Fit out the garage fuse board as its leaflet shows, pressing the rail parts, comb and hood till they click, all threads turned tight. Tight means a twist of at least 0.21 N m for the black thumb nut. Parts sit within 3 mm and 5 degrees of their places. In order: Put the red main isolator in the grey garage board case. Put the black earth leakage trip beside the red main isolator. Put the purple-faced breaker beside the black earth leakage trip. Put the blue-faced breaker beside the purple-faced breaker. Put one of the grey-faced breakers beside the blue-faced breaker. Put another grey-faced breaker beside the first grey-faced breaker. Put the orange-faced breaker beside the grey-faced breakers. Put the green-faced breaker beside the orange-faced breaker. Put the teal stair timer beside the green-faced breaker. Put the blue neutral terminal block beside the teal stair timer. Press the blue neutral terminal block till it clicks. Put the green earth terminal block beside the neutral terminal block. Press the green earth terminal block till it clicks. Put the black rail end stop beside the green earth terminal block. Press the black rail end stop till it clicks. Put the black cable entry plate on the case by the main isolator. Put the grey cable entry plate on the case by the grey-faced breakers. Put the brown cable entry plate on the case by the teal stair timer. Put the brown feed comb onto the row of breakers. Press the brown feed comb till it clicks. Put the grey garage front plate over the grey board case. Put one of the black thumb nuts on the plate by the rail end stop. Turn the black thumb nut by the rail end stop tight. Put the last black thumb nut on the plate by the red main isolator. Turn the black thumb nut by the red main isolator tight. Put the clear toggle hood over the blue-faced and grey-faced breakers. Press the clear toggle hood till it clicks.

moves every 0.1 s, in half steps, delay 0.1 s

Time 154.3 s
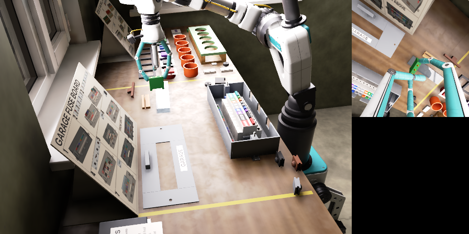C534 R473627500500600500482500598059t500539671i530517700m471517701e501572582

hold
hold
hold
hold
hold
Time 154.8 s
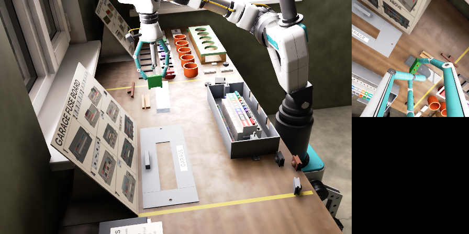C534 R472627501499600500482499598059t500539671i531517700m471517701e500572584

hold
hold
hold
R504498498
hold
hold
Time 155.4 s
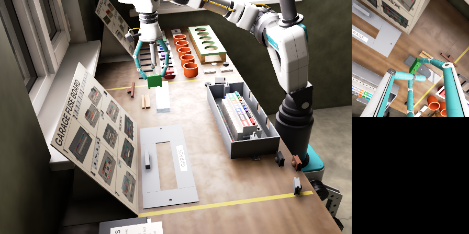C534 R472627503500600500482500598059t500539671i530517700m471517701e499572586

hold
R521498499
R544500499
R579502498500502500500
R604502499
R620504500500504500500
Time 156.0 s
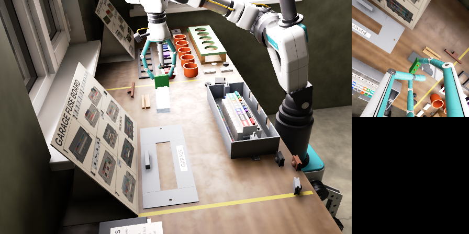C534 R480628502499600500483500599059t500539671i531517700m471517701e500571588

R627504501
R628504498501504497500e508486512
R628504498501504497500
R626504499
R626506499501504497500
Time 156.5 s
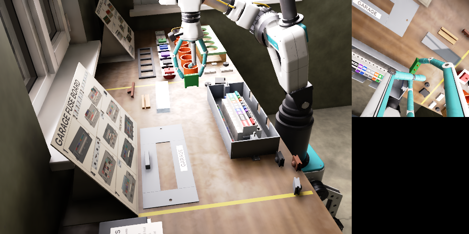C534 R508629503499600500486500599059t500539671i530517700m471517701e502567591

R626512499
R623520497499504498500e509486478
R613538495e506490475
R594554493
R566560490502502499500
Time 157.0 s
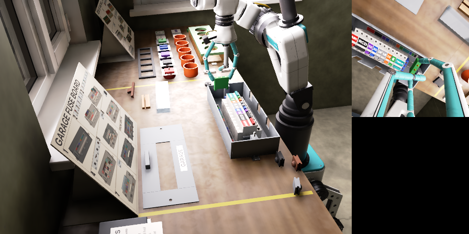C534 R537636503499600500488500599059t500539671i530517700m471517701e504563585

R542558491
R521546492
R509532496499500498500
R505518496
R503510496
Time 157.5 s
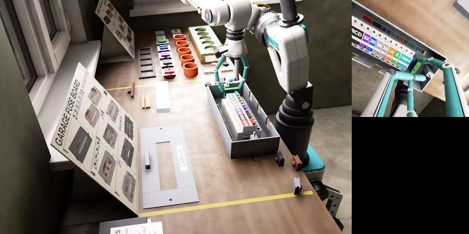C534 R542646501500600500489500599059t500539671i530517700m471517701e503566580

hold
hold
hold
R500506500497500499500
R497512499
R497518499497502499500
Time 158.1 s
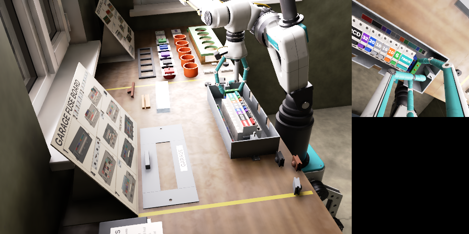C534 R542647501500600500489500599059t500539671i530517700m471517701e502567580

R499520498
R501516497
R501512497
hold
hold
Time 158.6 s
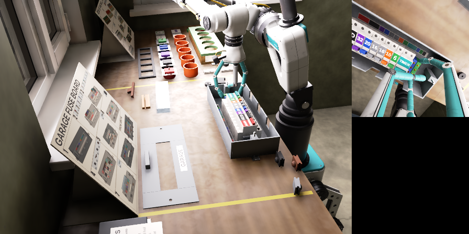C534 R541651501501600498489502599059t500539671i531517700m471517701e501569581

hold
Ri508505500m493504500
Rm492504500
Ri509505500m492504500
Ri505502500m497501500
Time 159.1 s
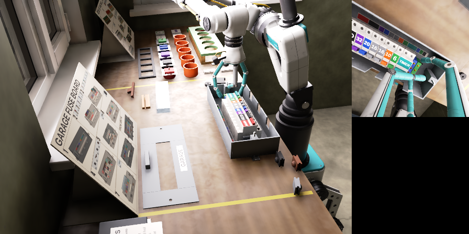C534 R541651501501600499490502599071t500539671i538522700m464521701e501569581

Ri500500499m501500499
Ri498499499m502499499
Ri497499499
hold
hold
R502488499
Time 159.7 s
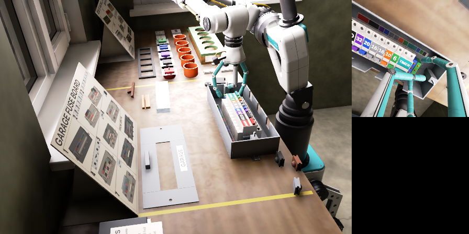C534 R541651501501600498490502599069t500539671i537522699m465520700e501569581

R503478501
R502474504501498502500
R501478506504498503500
R500486504
hold
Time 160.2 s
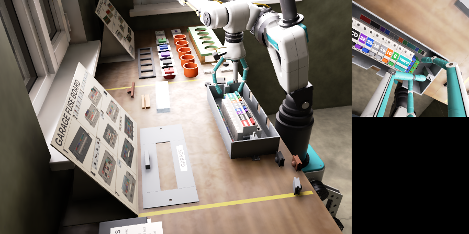C534 R541647502500600500489500599069t500539671i537522699m465520700e502567582

hold
hold
Ri493496500m507496500
hold
Ri494496500m507496500
Ri494496500m507496500
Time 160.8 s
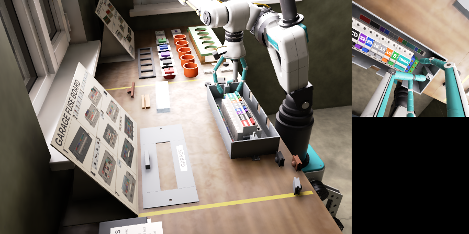C534 R541647502500600500489500599060t500539671i531518699m471517700e502567581

Ri494496500m507496500
Ri494496500
Ri495497500
hold
Ri498499500
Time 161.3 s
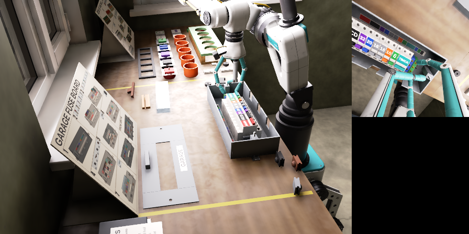C534 R541647502500600500489500599047t500539671i522513699m478512700e502567581

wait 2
R504504498
R503508496
R503514496
R503518496m501500500
R501526497
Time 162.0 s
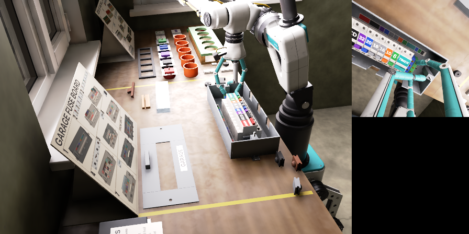C534 R541648502500600500489500599046t500539671i521512699m478512699e502568581

R501532497i499500501
R501536497
R501538497i499500502e491518500
R501538497e492516502
Re493514503
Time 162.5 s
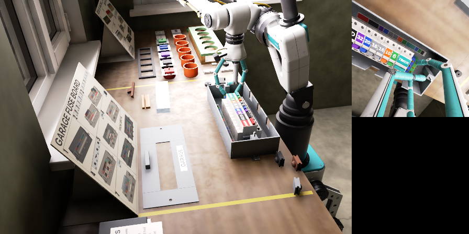C534 R541649502499600500489499599047t500539671i523512697m479512697e502568580

hold
hold
hold
R498526496
R499514498
R501502497
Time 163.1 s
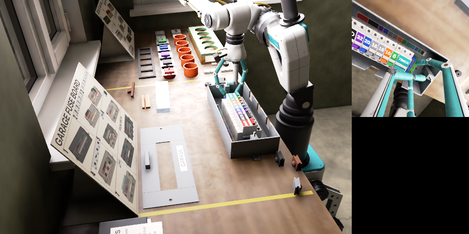C534 R541649502499600501489499599047t500539671i523512697m479512697e502567580

R501492497
R501488497
R502486499
R504488500
hold
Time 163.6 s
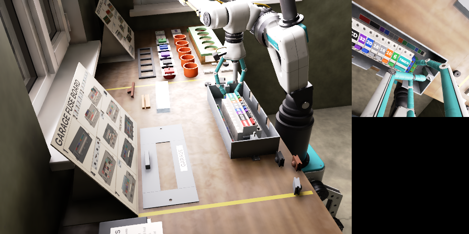C534 R541647502500600500489500599046t500539671i521512700m479512700e502567581

hold
hold
R500484504501506497500
R496470515499514494500
R490466538500536482500
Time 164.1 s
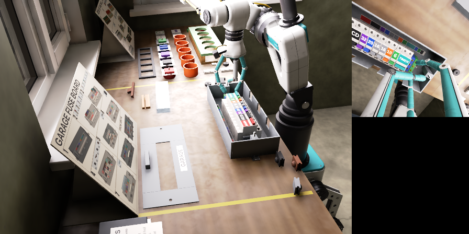C534 R541644503501600500492500600046t500539671i521512700m479512700e502566583

R483474561500556473500
R477486577506572466500
R475494585509578463500e497540628
R475500587515580462500e504542624
R475502587519578460500e512544621
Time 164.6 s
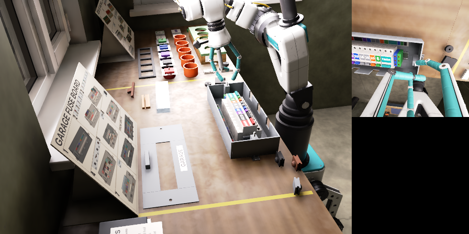C534 R537640519525597497542492590046t500539671i521512700m479512700e501573609

R477504586525576459500e515546610
R477502586529574459500e522540601
R477504586534572459500e525540594
R477508586538570459500e530536590
R477520586542568458500e529538579
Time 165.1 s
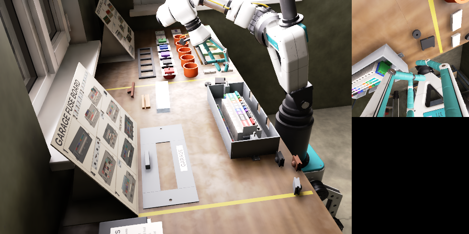C534 R534641537550587495575461554046t500539671i521512700m479512700e505580628

R476532585544564459500
R479554577544558461500
R484570568540548468500
R489574547529532477500
R495566527518516487500
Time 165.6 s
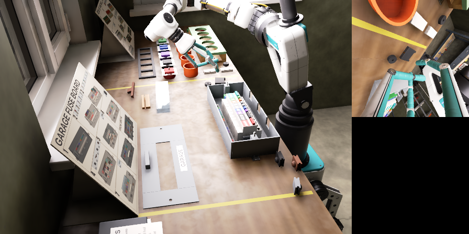C534 R530650555570571492571429501046t500539671i521512700m479512700e510589643

R500548509509506496500
R501534502
R502518499
R502510499
R501504497500500500500
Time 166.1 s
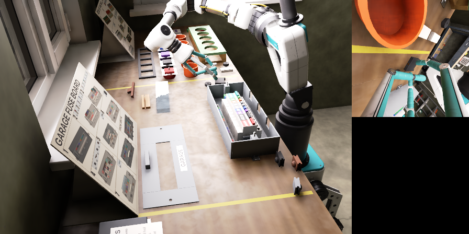C534 R529659557573568493568427493046t500539671i521512700m479512700e510595644

hold
hold
hold
Rt500491507i507504500m493504500
hold
Rt500491507i507504500m493504500
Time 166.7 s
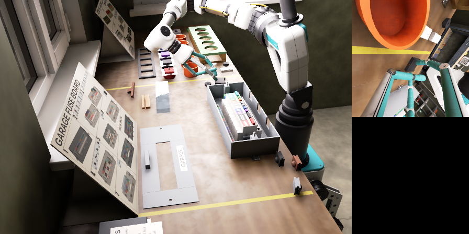C534 R529660557573568493568427493047t500537673i523513700m478513700e510595644

Rt500494505i507504500m492504500
Rt500495504i507504500m492504500
Ri507504500m493504500
Rt500499501
hold
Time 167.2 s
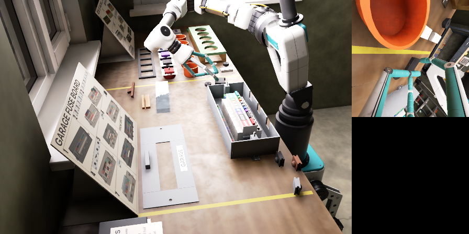C534 R529660557573568493568427493059t500525682i535520700m465521700e510595644

hold
R503510496
R503524496e496506497
R503530496
R501528497
R502516499
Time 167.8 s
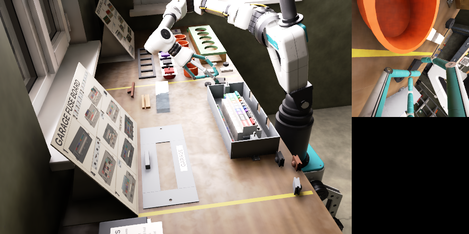C534 R529663557573568493568427493060t500525682i537521700m464521700e509596644

hold
hold
hold
Ri492496500m508495500
hold
Ri492496500m507496500
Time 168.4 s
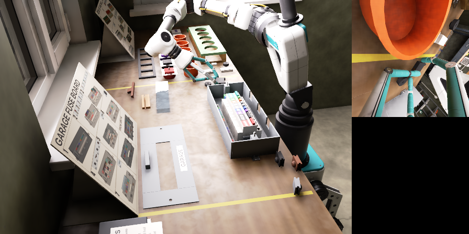C534 R529666557573568493568427493054t500525682i533519700m468519700e509597644

Ri492495500m508496500
Ri492495499m509496499
Ri490494498m510496498
Ri489495498m511496498
Ri489496498
Ri488497498m512497498
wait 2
R502484499
R502464499
R503430496
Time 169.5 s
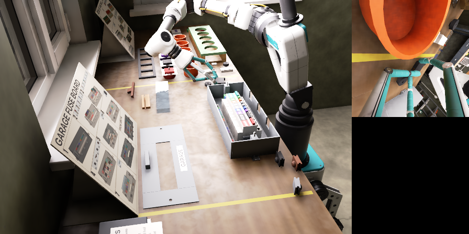C534 R529664557573568493568427493049t500525682i531516700m470516700e509596644

R504406498
R504396498
R502402499e514456502
R502424499e511464499
R503448496e506478499
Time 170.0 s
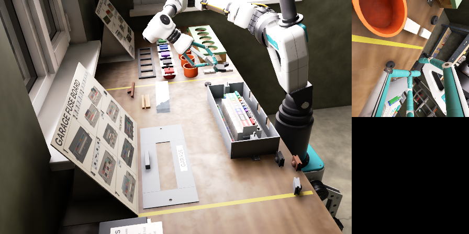C534 R529647557572569493568427493049t500525682i531516700m470515700e512589645

R504474498e499498498
hold
hold
R504496498
hold
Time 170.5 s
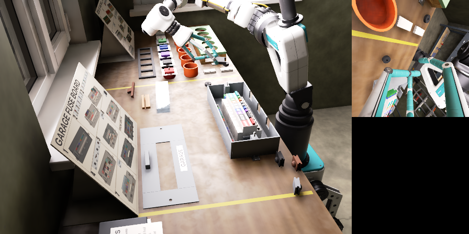C534 R530640557573568493568427493049t500525682i531516700m470515700e512586644

hold
B496504500
B490511500
B482520500
B475528500
B468535499
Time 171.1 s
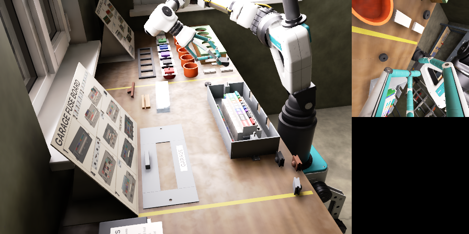C534 R535640553573568492568427494049t500525682i531516700m470515700e520586637

B463540499
B460544499
B457547500
B455549500
B455549499
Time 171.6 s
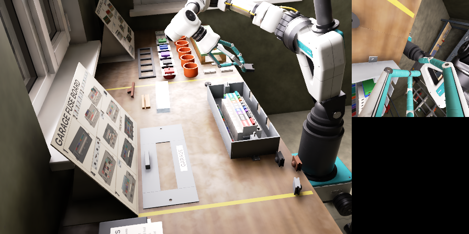C534 R559640531573568493568427493049t500525682i531516700m470515700e545586616

B456547499
B458545499
B462541500
B467536500
B473530500
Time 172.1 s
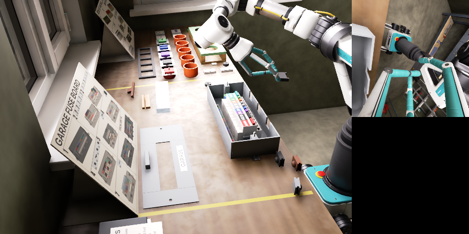C534 R583640511573568492568427493049t500525682i531516700m470515700e566586599

B480523499
B487515500
B494507500
hold
hold
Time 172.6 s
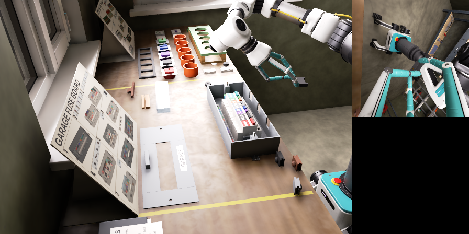C534 R594640501573568492568427493049t500525682i531516700m470515700e578586590

hold
hold
hold
hold
hold
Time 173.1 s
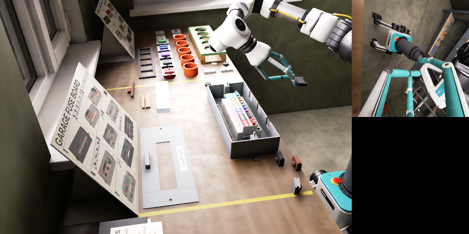C534 R594640502573568492568427493049t500525682i531516700m470515700e577586589

hold
hold
R499478498496498502500
R492458502489494505500
R474444506470484517500
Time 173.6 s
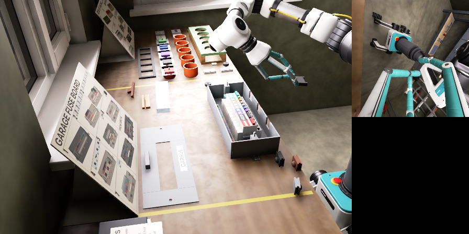C534 R593637502572569492569427496049t500525682i531516700m470515700e578585590

R452442512449472527500
R436456515434462538500
R427474519428454544500e530524543
R425488519429450550500
R425492519430448553500
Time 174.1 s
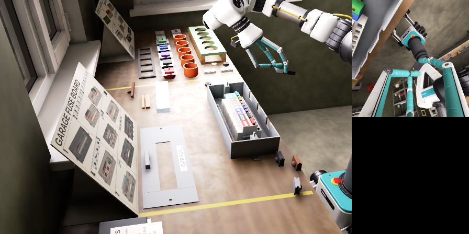C534 R580630504558578477579453540049t500525682i531516700m470515700e582587596

R425496519433448559500
R425496519436448562500
R425498519440446564500
R424500517443446567500
R424504517448446572500e534536535
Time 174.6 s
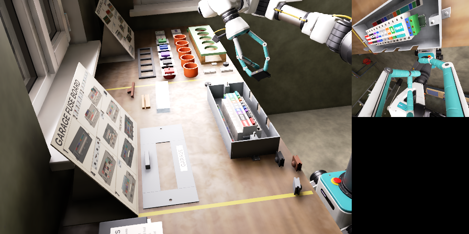C534 R559630507533581452555524580049t500525682i531516700m470515700e590597607

R426512516451448574500
R430528511457452576500
R435548509463456571500
R451560504473468555500
R471560499484480536500
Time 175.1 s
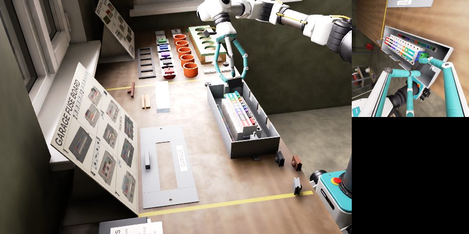C534 R542637509511575435501566575049t500525682i531516700m470515700e598607614

R488548494492490520500
R495534494
R500518496
R502508495
R503502496
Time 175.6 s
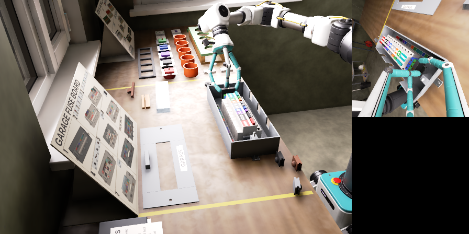C534 R539645508508573432492568573049t500525682i531516700m470515700e599610615

hold
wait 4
R504496498
R504494498
hold
hold
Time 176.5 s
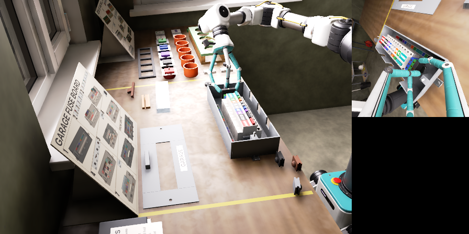C534 R539645508508573432492568573049t500525682i531516700m470515700e599610615

hold
R506506495501498502500
R511516490
R511522490
R505520493e504502503
R503516496
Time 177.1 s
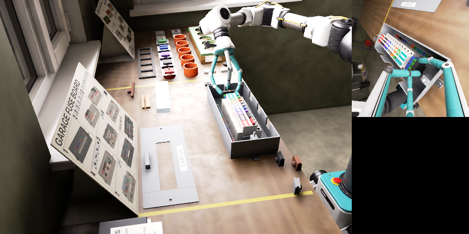C534 R541647507508573432491568573049t500525682i531516700m470515700e600611615

R503510496
hold
R502500499
hold
hold
hold
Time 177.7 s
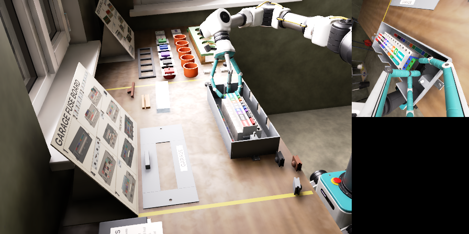C534 R541650507508573432491568573049t500525682i531516700m470515700e600611615

Ri507504500m493504500
Ri508504500m492504500
Ri508505500m492505500
Ri502502500m497502500
R503498496i498500500m501500500
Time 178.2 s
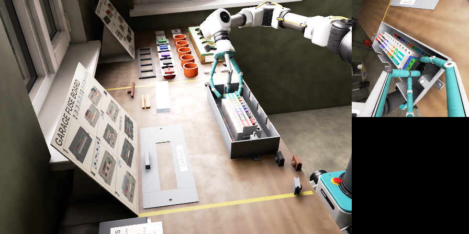C534 R541650507508573432491568573060t500525682i538520700m463519700e600611615

Rm503500499
Ri497500499
Rm501500500
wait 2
R503486496507500501500
R503474496516500501500
R503472492529500504500
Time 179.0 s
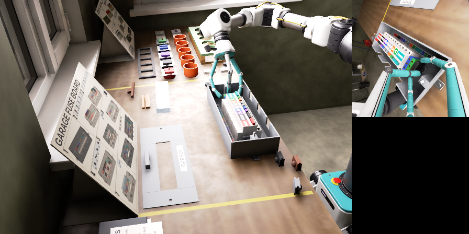C534 R541649507508575434491567574058t500525682i534520699m465520700e599610614

R503480488540500505500
R502488486545500505500
R502492486547502506500
R503494488549502505500
R505496487550500507500e446440437
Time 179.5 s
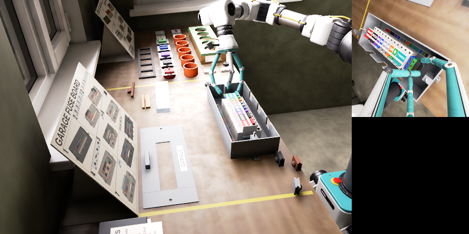C534 R541647506504591459489541591058t500525682i534520699m465520700e587600604

R504498485549500505500e444444429
R504498485547500506500e450444429
R503498488542500504500e455460433
R504498489533500504500e467466445
R504498494521500503500e480484467
